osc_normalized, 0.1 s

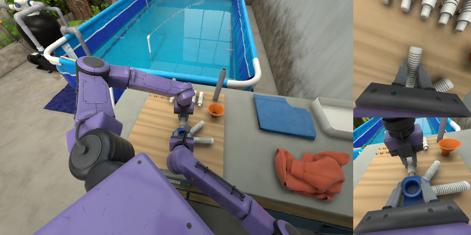R 356 292 95, 62 57 -54, 68 -73 0, 44. L 450 379 51, 8 7 -99, 68 -73 0, 26. Base. Head 47 53. Camera 101 55 677, 41 44 -80, 73 -68 0

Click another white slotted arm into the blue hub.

[0.000, 0.000, 0.000, 0.000, 0.000, 0.000, 0.28, -0.015, -0.011, -0.002, 0.000, 0.001, 0.007, 0.99, 0.000, 0.000, 0.000, 0.000, 0.000]
